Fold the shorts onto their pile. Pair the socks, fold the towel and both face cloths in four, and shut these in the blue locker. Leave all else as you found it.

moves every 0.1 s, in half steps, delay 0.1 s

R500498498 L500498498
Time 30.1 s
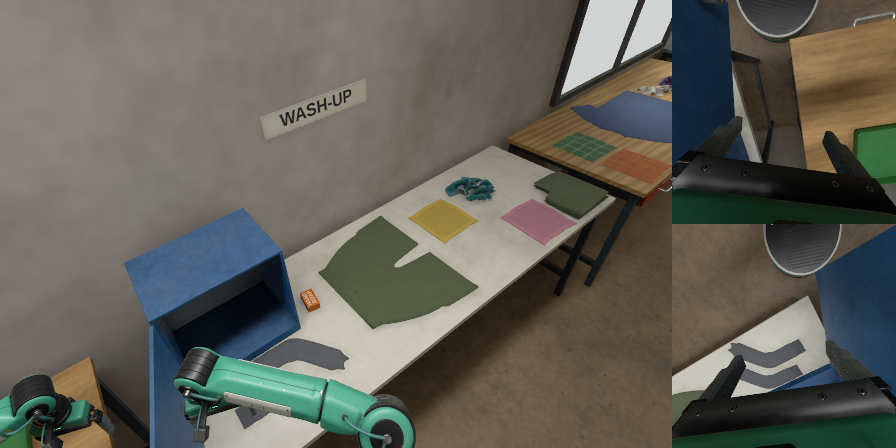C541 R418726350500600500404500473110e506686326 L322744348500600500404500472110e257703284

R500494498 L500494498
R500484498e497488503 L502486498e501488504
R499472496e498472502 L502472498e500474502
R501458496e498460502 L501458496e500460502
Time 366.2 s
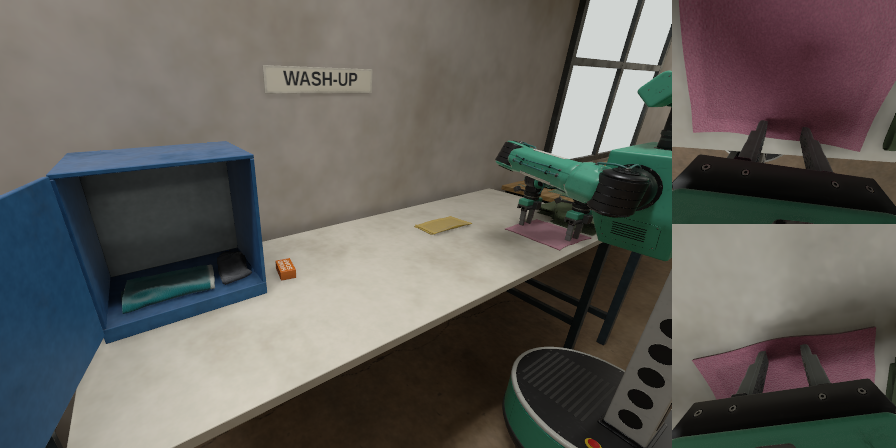C522 R732647613500600500589500545045e823589621 L755646565499600500590501544045e671554560

hold
hold
R499502498501500502496 L497508499501502502495
hold
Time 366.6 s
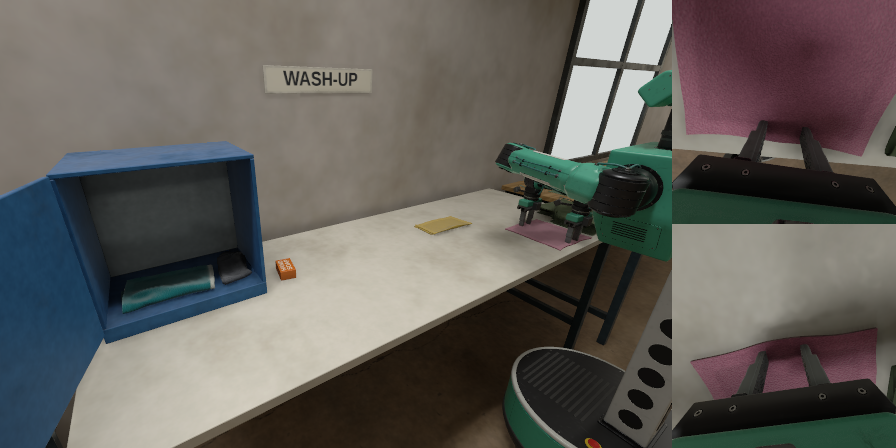C522 R732647613500600500589500545045e823589620 L755646565500600500589500545045e671555560

hold
R499504498500500500497
hold
hold
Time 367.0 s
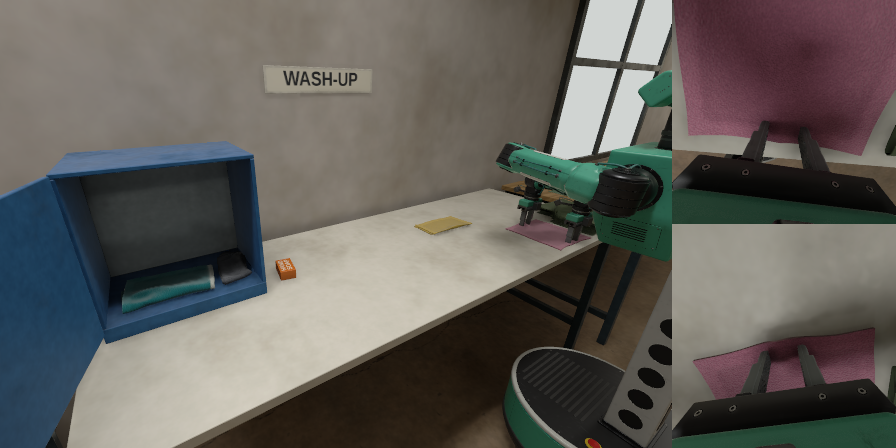C522 R732647613500600501589500545038e824589620 L756646565500600501589500545040e671555560

R499502498500502500497 L497508497498500501494
R499502498498502501497
R499504498498500501497
L497508497500500500500
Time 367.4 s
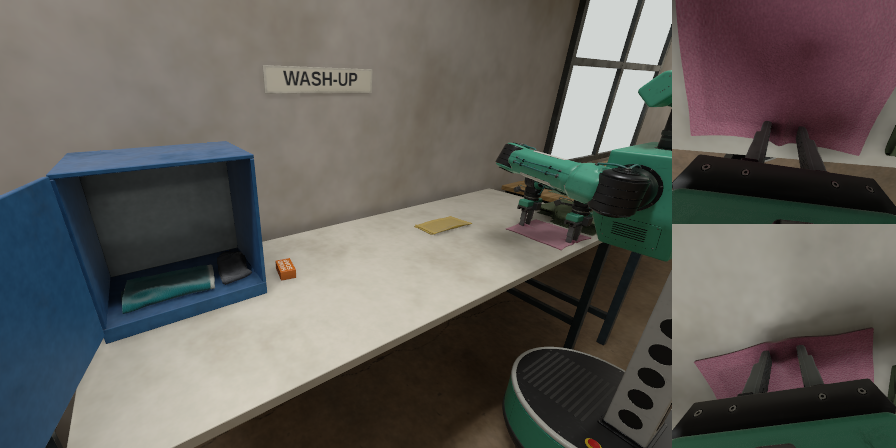C522 R732647613500600500589500545035e824589620 L756646565500600500589500545034e671555560

hold
hold
R499502498500500500496 L497508497501500502494
Le504500501
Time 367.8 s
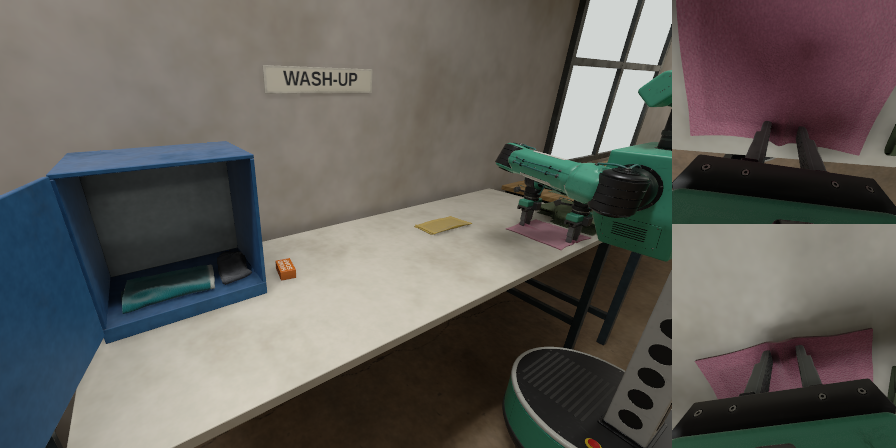C522 R732647613500600500589500545032e824589620 L756646565500600500589500545034e671555560

hold
L497508497498500501500
R499504498500500500494 L497508497498500501494
hold
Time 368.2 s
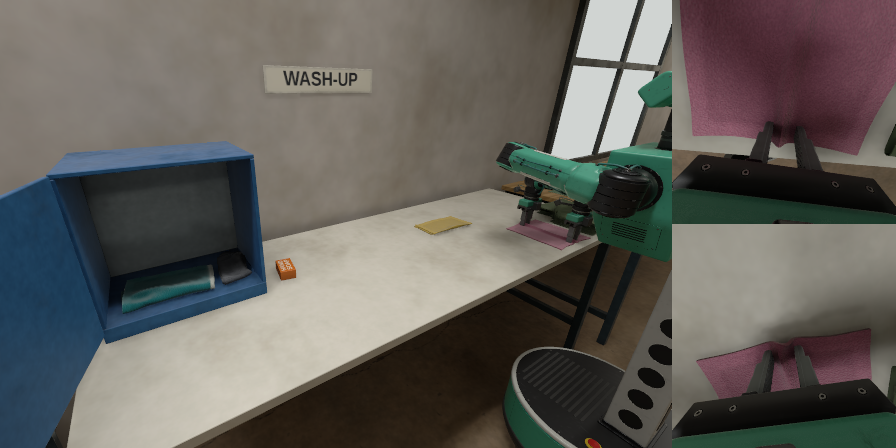C522 R732647613500600500589500545029e824589620 L756646565500600501589500545029e671554560

R499502498500500500494 L497508497500500500494
hold
R499504498500500500494 L497508497500502500493
hold
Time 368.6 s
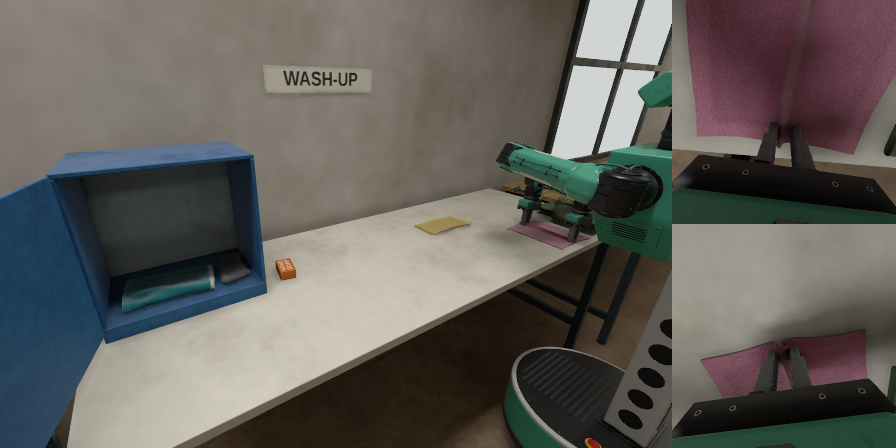C522 R732647613500600500589500545017e824589620 L756646565500600501589499545018e671554560

R501502497500500500496 L497508497498500501496
hold
hold
hold
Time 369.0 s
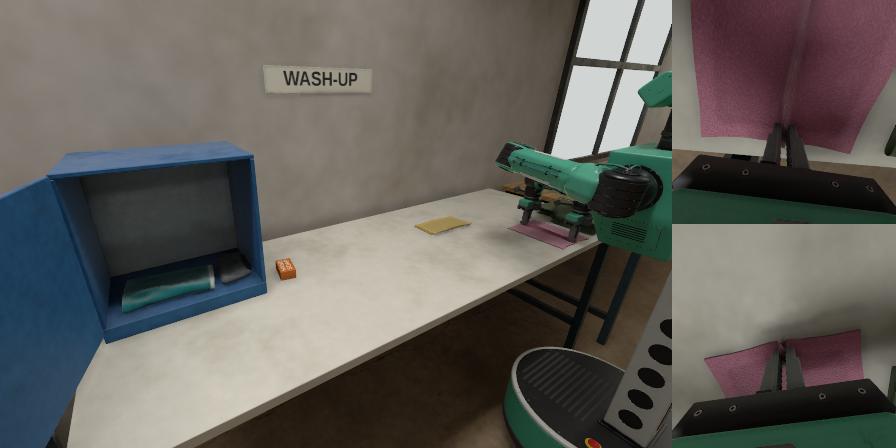C522 R732647613500600500589500545007e824589620 L755646565500600500589500545008e671555560

hold
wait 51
R500480500e499484504 L496486499
R499458504 L495462504
R497442509503500495500 L497444509503500497495
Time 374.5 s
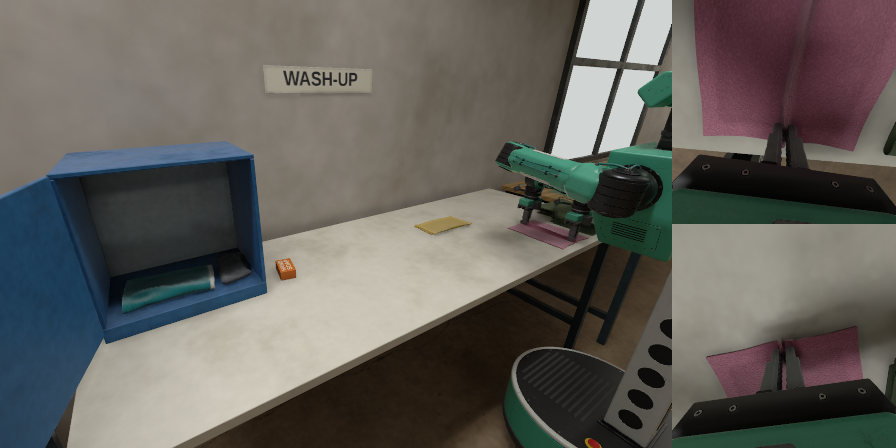C522 R732645614500600500589501545006e824588621 L755645566500600500589500545006e671554560

R497440509505500490495 L499440511506500492500
R496440514508498487500 L499442515506498487500
R498444520510498484500 L499444521508498485500
R498448526509498482500 L500446527510498484500
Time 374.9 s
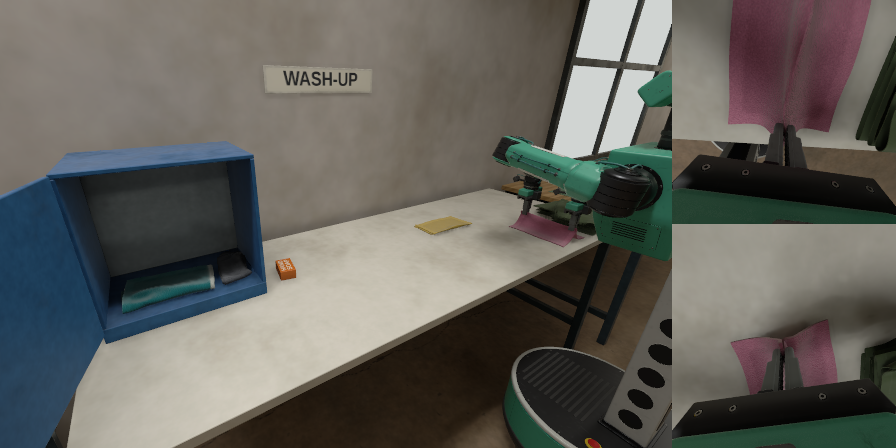C522 R731633617506600504589493546004e820582623 L755633569506600504589493546004e666548558

R497450530509498482500e463454514 L502450533509498482500
R496454535509498482500e463442514 L502456537509496482500
R494458540511498482500e466436513 L501460544509496482500
R493464544511496482500e463438510 L499466549511498482500
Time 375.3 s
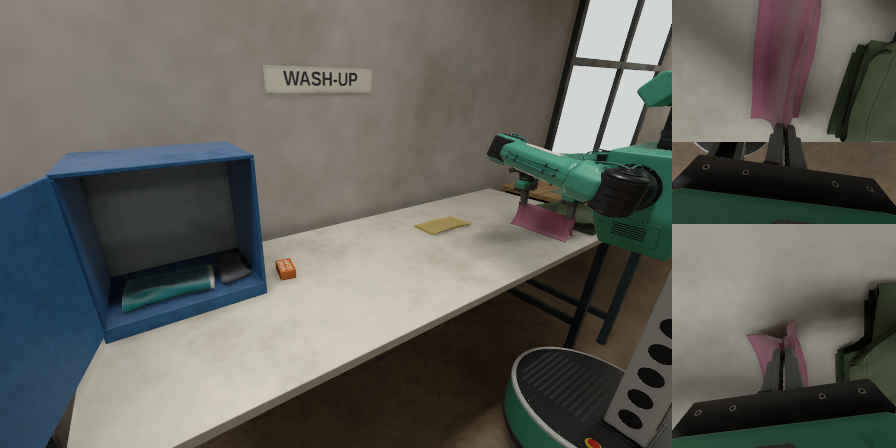C522 R731623624518598510586479546004e813573626 L755623577518598510586480547004e659546555

R493468549511496482500e465438507 L500472551511498482500
R493476551509498482500e461442504 L501480554509498482500e483510493
R490484547510498484500e459446503 L500484551509498482500e479520492
R483496524508498487500e454458500 L487496525508498485500
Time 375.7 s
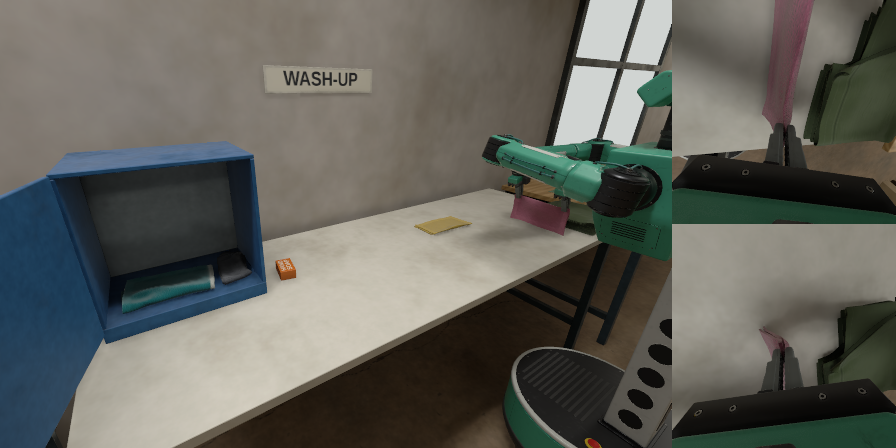C522 R729618634530594516582466546004e806560627 L755618588529594516582467546004e653546553

R472508497508498491500e445468499 L473508496505498490500
R466516479506500492500e444472497 L466518479504500492500
R465518478504500494500e446486496 L467520477504500492500
R468520479503500495500 L468522479504500492500
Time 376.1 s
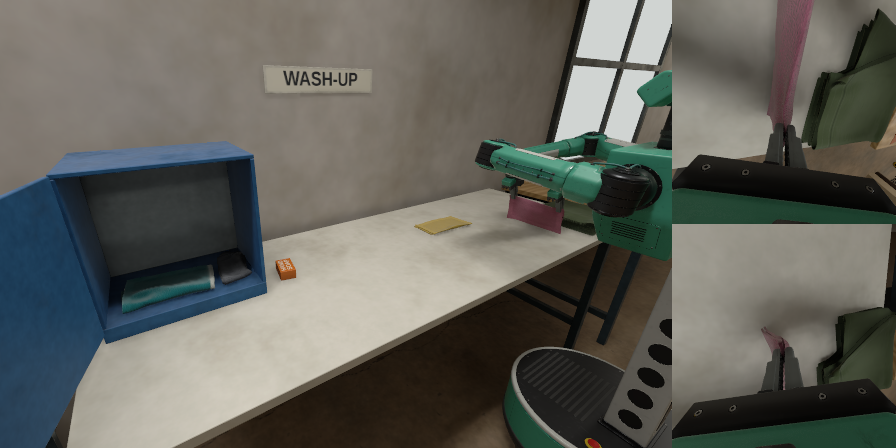C522 R724620634536591521579459545004e796552627 L750620588535591520579459545004e646550550

R470522480503500495500 L469522481504500494500
R470524480504500494500 L470524480504500494500
R470524480504500492500 L470524480504500492500
R470524480504500492500 L471524482502500493500
